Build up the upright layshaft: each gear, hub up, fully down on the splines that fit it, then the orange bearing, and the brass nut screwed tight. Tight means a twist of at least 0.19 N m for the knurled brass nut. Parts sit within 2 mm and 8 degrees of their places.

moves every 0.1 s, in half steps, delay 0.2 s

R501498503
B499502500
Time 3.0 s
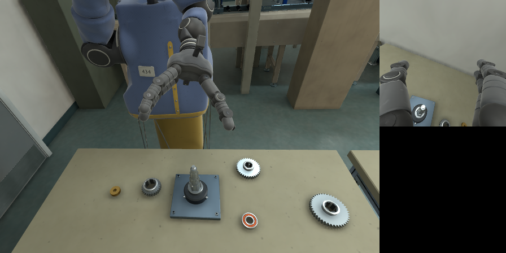C542 R493564332494533406405470495152t500408677i515590678m485590678e445443409

B495507498
B490515496
B485522495
B480529493
B476536491
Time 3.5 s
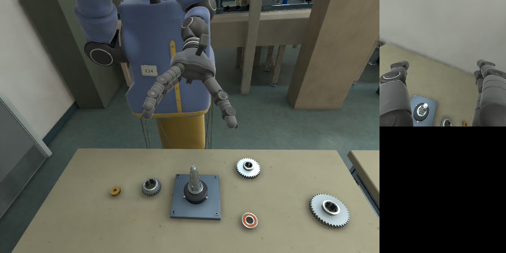C542 R496564334494533406405470496152t500408677i515590678m485590678e448443411

B473542490
B470546489
B467550488
B464554487
B463556486
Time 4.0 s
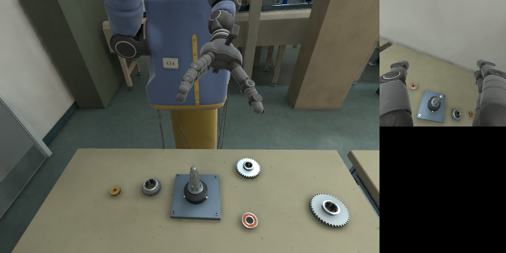C542 R514564347490533406405470499152t500408677i515590678m485590678e467443425

B463557486
B462558486
B463556487
B464554487
B465552487
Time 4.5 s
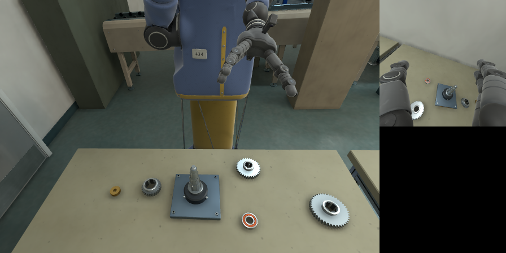C542 R540564364485533407405470504152t500408677i515590678m485590678e496443443

B468547489
B471544490
B475538491
B479532492
B484525494
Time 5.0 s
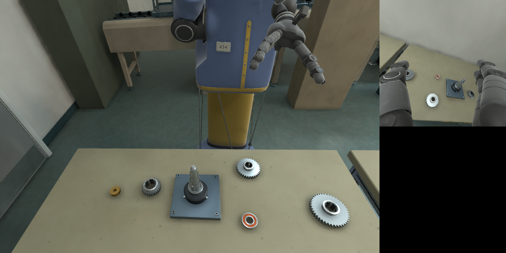C542 R562564377481533407405470509152t500408677i515590678m485590678e523443459

B488518496
B492511497
hold
hold
hold
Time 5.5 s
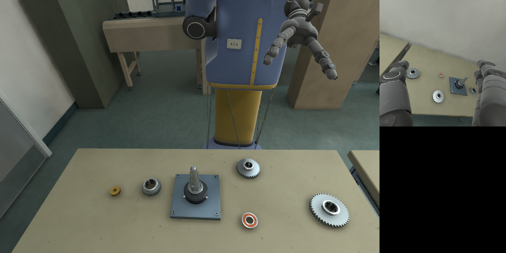C542 R571564382479533408405470510152t500408677i515590678m485590678e535443465

hold
hold
hold
hold
hold
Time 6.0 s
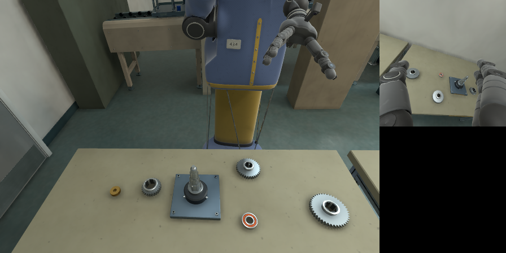C542 R571564382480533408405470510152t500408677i515590678m485590678e536443466

E496497
E476484
E446464
E418445
E405436
E414442
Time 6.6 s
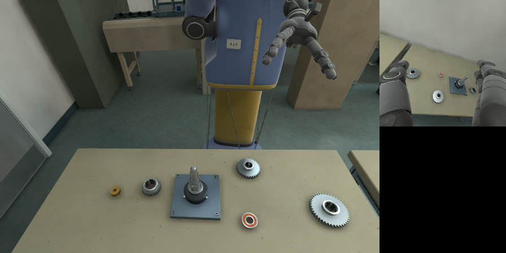C542 R571564382480533408405470510152t500408677i515590678m485590678e536443466

E442461
hold
hold
hold
hold
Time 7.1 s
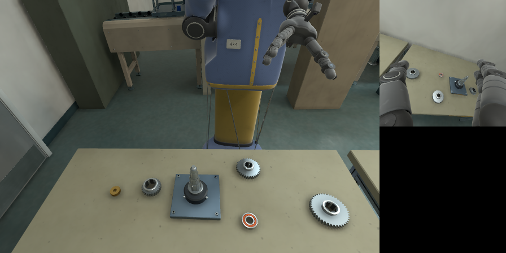C542 R571564382480533408405470510152t500408677i515590678m485590678e536443466

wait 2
R484502495504502499500t500503500i500497500m500497500e488492508
R460508487507504496500t500512500i500489500m500489500e461490502
R435512480510504493500i500489500m500489500e417494476
R416516472513506490500t500510499i500490499m500490499e382500457
R403518465515506489500t500508499i500490499m500490499e360504453
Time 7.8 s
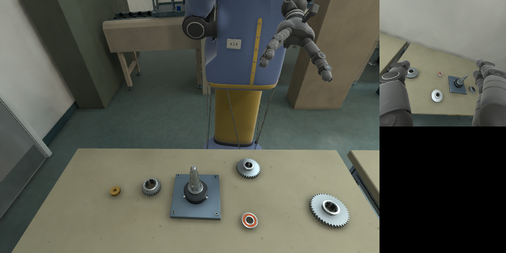C542 R566565380479535409405471511150t500413677i515585679m485585679e532442466

R401520464517506488500t500507500i500489500m500489500e348512457
R399520466517508488500t500506500i500488500m500488500e342518463
R403520470515508489500t500506500i500488500m500488500e342528471
R402520474515508489500t500507500i500488500m500488500e340534483
R401520476517508488500t500508500i500488500m500488500e339540493
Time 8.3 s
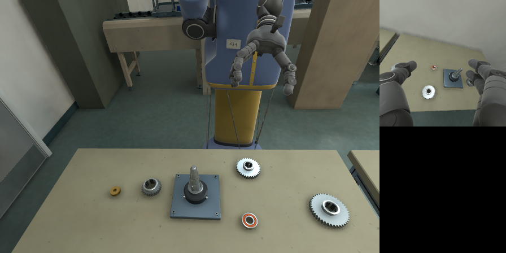C542 R540571370478550417403479513117t500428677i515567678m485567678e495443455

R397520480517508488500t500508500i500495500m500495500e340544504
R396522482517508488500t500509500i500495500m500495500e345552513
R398520488517508488500t500509500i500496500m500496500e353554525
R397520492517508488500t500509500e360558533
R397520499515508489500t500505500i500494500m500494500e368562539
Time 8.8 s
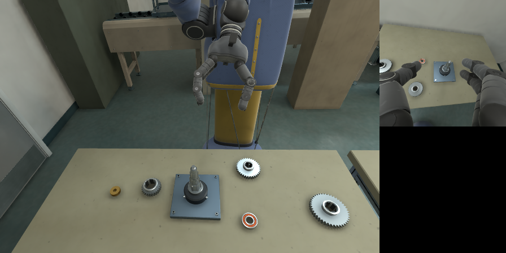C542 R511578364479565427402488518092t500439677i515554678m485554678e451454455

R396522501515508489500t500502500i500499500m500499500e374566545
R394524504517508488500t500506500i500496500m500496500e383566549
R399528504518508490500t500502500i500502500m500502500e397566545
R401538504516508491500e407570537
R409552503514508491500e421570529
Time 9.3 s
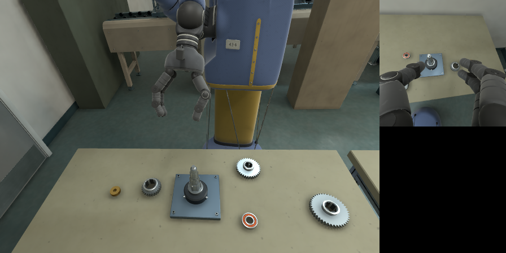C542 R481586363482578440403496524078t500448677i515548678m485548678e417470467

R425568500512506492500t500499500e437566511
R442580495509504495500e450564495
R464594492506502498500e465562473
R482602491502502499500e477558461
R495598489e486552456
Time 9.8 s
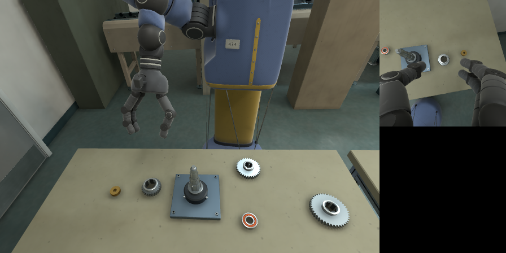C542 R458603363486587452404500529078t500449677i515550678m485550678e397488472

R500588492
R503564495e478558469
R502540499e470562484
R501518502e477542494
hold
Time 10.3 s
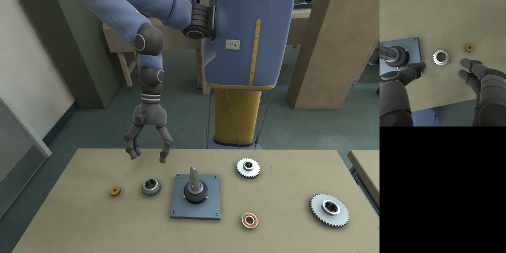C542 R454628360486587454405500530078t500449677i515550678m485550678e394501461

hold
hold
hold
R503498501
hold
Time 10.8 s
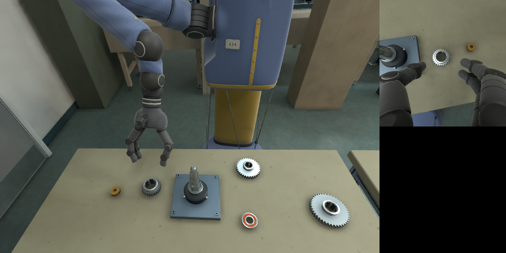C542 R454631360486587453404500530078t500449677i515550678m485550678e392506460

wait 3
R505496503
R505494503
R505494503
hold
hold
R501504496508500498500e494520494
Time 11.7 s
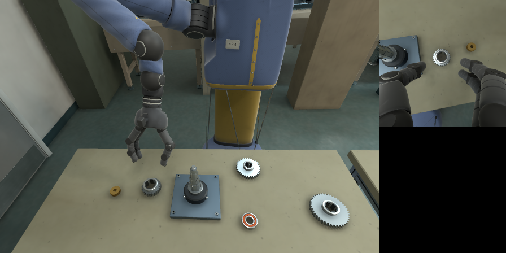C542 R455631360486587453404501530078t500449677i515550678m485550678e392505460

R500512487515500495500e493530483
R497524478523500493500e495540470
R497530471529500491500e500550458
R494534468532500490500e502564447
R494536468534500489500e508570439
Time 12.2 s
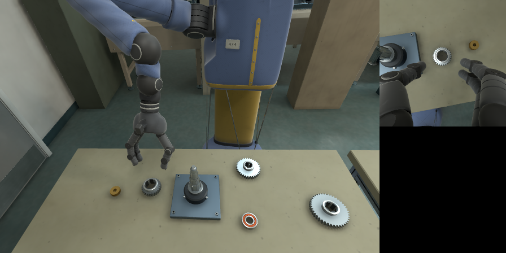C542 R454635357490593465404501530079t500449677i515550678m485550678e392513453

R494536468534500489500e522554435
R497536471533500492500
R500534481524500495500
R501536489511500496500
R499534496504500499500
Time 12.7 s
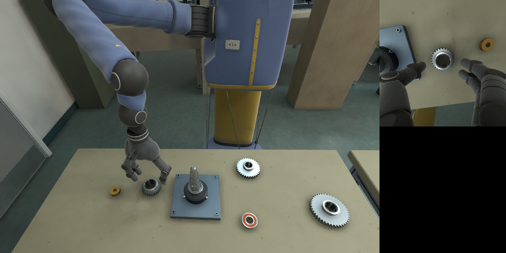C542 R452645349498600494404500530079t500449677i515550678m485550678e396523439

R500528500
R503514501
hold
hold
R503498501
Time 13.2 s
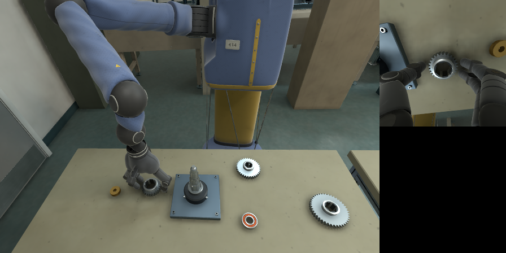C542 R452654348500600500404500530079t500449677i515550678m485550678e399528434

hold
hold
hold
R501500504t500508500i500492500m500492500
R499504504500502500500t500512500i500488500m500488500
Rt500512500i500488500m500488500
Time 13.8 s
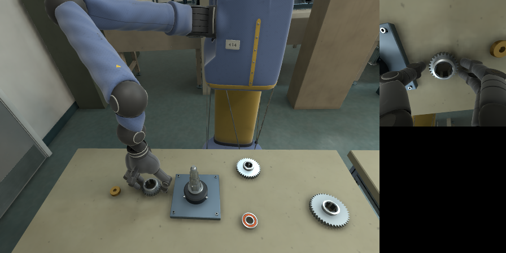C542 R452654348500600500404500529079t500449677i515550678m485550678e399528434

Rt500499500i500488500m500488500
Rt500506499i500496500m500496500
Rt500519496i500488498m500488498
Rt500532491i500480495m500480495
Rt500534490i500476494m500476494
Rt500533490i500474494m500474494
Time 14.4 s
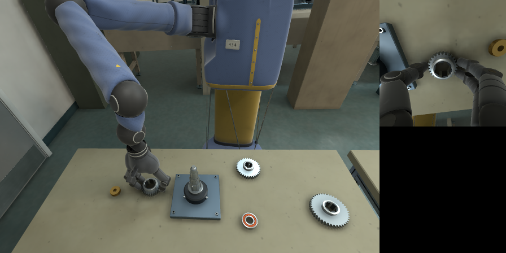C542 R452654348499600500405499530063t500457677i515543678m485542678e399528434

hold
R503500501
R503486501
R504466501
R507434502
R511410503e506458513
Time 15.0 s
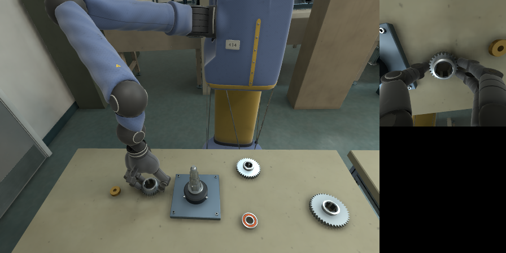C542 R452653348500600500405500530062t500458676i515542678m485542678e399528434

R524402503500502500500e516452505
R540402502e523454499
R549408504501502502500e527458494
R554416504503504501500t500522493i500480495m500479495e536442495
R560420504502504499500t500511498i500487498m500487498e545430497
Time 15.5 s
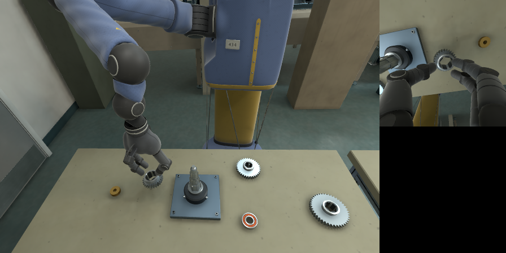C542 R458630348500600499405500531019t500482670i515524674m485524674e401517437

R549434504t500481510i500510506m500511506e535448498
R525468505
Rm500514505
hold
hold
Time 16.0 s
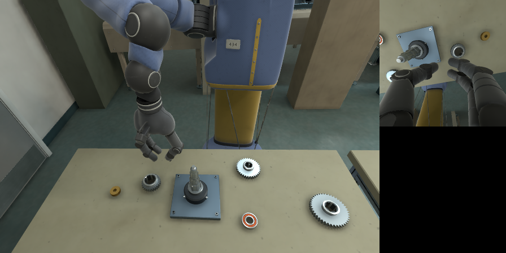C542 R469614349500600500406500533026t500475676i515524677m485524678e409503437

hold
R496506508492500502500t500495500i500506500m500506500
R486520510485500505500t500486500i500514500m500514500
R474536517477498507500t500479500i500521500m500521500
R467546521469498509500t500482500i500518500m500518500
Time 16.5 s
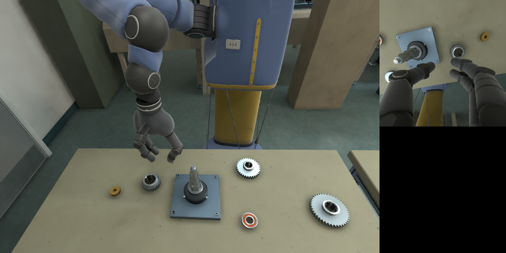C542 R467617350498600495406500533043t500466677i515532678m485532678e406504440

R463552524466498511500
R463554524464498511500
R465552523464498511500e435572547
R469546520468498510500e436580545
R476536516475498508500
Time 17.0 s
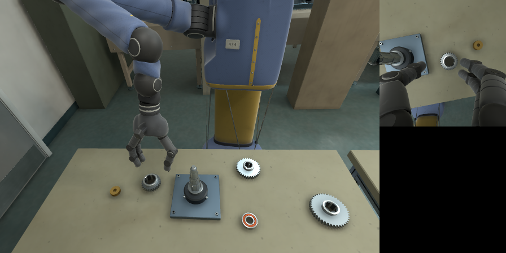C542 R457630354490594468405501532078t500449677i515549678m485550678e394512450

R486522510483498505500
R495508506
hold
hold
hold
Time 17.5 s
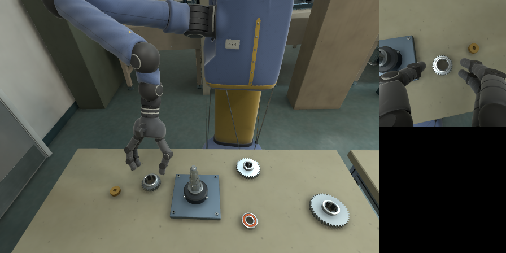C542 R452637356486587453405501530079t500449677i515550678m485550678e384524457

hold
hold
R502502499506500498500
R501506496513500496500
R500512492523500493500
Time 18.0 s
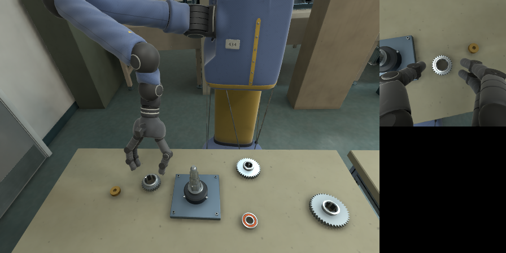C542 R452638356487588455405501530079t500449677i515550678m485550678e384525457

R501514489531502492500
R501516489535500491500
R501518489534500489500e528500456
R499518490534500489500
R499518490532500490500
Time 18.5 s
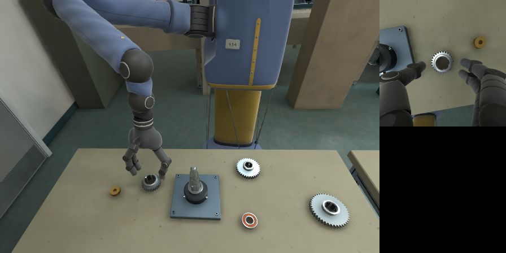C542 R452643354493597478405500530079t500449677i515550678m485550678e389524450

R500524492523500493500
R501532496514500498500
R500532500506500500500
R503528501
R501516502
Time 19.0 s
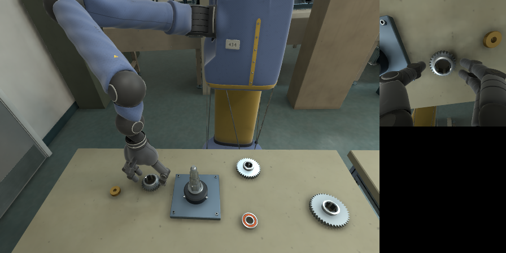C542 R451651352500600500405500531079t500449677i515550678m485550678e396526439

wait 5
Ri500501500
hold
hold
R503498503500502500500t500508500i500492500m500492500
Rt500512500i500488500m500488500
Rt500512500i500488500m500488500
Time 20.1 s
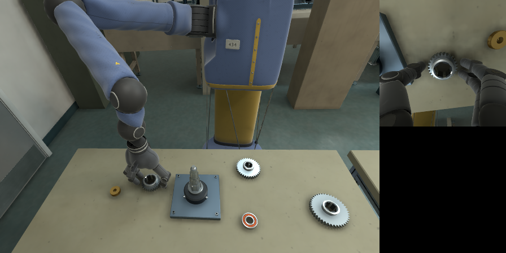C542 R451654352499600500405500531079t500449677i515550678m485550678e396529437

Rt500500499i500488500m500488500
Rt500507498i500496499m500496499
R503500501t500520495i500488497m500488497
Rt500533491i500481495m500481495
Rt500534490i500477494m500477494
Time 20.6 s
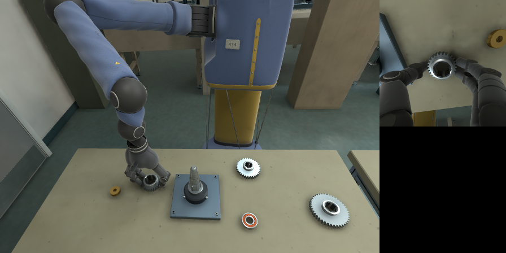C542 R451654353499600500405499531064t500454677i515540678m485541678e396529437

Ri500475494m500475494
hold
R503494501
R503478501
R503452501e498478513
R507420502499496498500e503462516
R515398502500488500500e509452514
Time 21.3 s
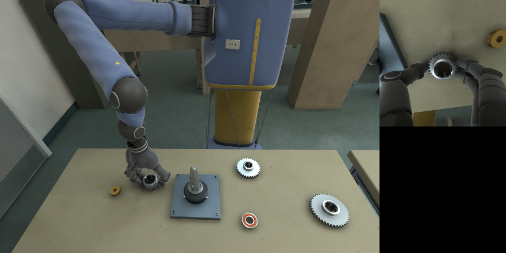C542 R451652353499600500405499531062t500457676i515541678m485541678e396526438

R527392500500476500500e519448507
R540396500500468500500e527446500
R546404500500462500500e530448497
R550404499500460500500e536448493
R558410499502462499500e548432493
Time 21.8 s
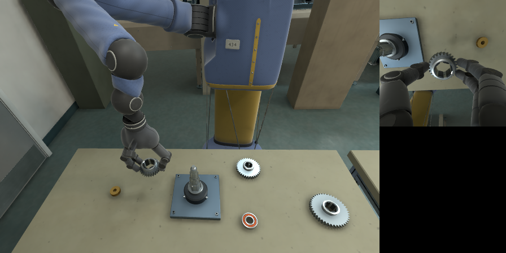C542 R456629353500600499401500516062t500457676i515541678m485541678e399514441

R571416499502466499500e562420491
R585438497501476502500e561442479
R589466497501488502500e549474468
R569488500500496500500e533492471
R546494500e519500481
